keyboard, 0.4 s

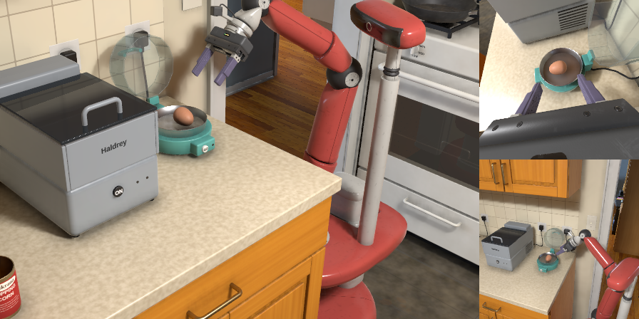R -60 627 1506, -52 67 -53, -72 0 70, 70. Camera 1690, 1 50 87, 100 -3 0

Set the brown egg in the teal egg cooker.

esc
